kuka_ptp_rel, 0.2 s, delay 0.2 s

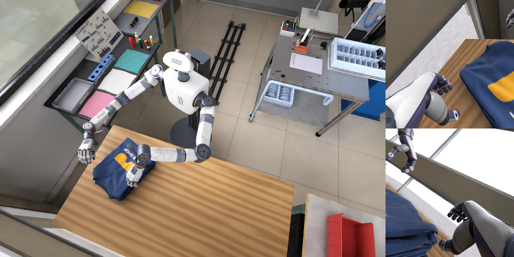R joints 62 26 -41 49 128 -40 -78, 803 -151 134, 52 60 -61, 40 45 80, 57, tips 15 11 124, 21 83 126, 4 83 125, -12 84 121, -28 86 109. L joints 88 33 -66 80 59 -85 41, 691 181 202, 0 0 -100, -100 1 0, 50, tips 14 -14 124, 21 -79 125, 4 -79 125, -13 -80 121, -28 -81 110. Torso joints 576. Base. Camera 703 627 1333, -36 -31 -88, -64 77 -1

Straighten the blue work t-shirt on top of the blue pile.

R: PTP_REL {A1 -0.07, A2 -0.15, A3 0.19, A4 -0.26, A5 0.14, A6 -0.26, A7 -0.31}
R: GRIP(57.4)
L: PTP_REL {A1 0.00, A2 -0.02, A3 0.00, A4 -0.05, A5 0.00, A6 0.02, A7 -0.03}
L: GRIP(50.2)
